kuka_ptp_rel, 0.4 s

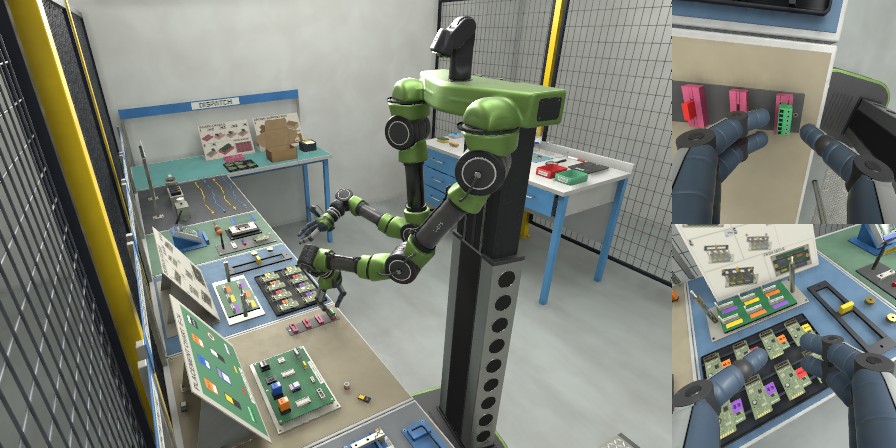R joints 55 -14 119 64 -95 39, 439 -429 1073, 80 -18 -57, -23 -97 0, 30, tips 0 -24 145, 12 23 146, -12 23 146. L joints -44 25 61 32 -109 58, 401 -162 914, 2 1 -100, -98 -18 -2, 28, tips 0 23 146, 12 -22 147, -12 -22 147. Torso joints 780. Base. Camera 701 1094 1866, -23 -87 -43, -96 28 -5

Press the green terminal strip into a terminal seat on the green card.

R: GRIP(30.0)
L: PTP_REL {A1 0.02, A2 0.56, A3 -3.57, A4 -0.60, A5 2.62, A6 -2.33}
L: GRIP(23.2)
L: SET_thumb({thumb_x 0.0, thumb_y -1.0, thumb_z -1.0})
L: SET_index({index_x 0.0, index_y -1.0, index_z 0.0})
L: SET_middle({middle_x 0.0, middle_y -1.0, middle_z 0.0})
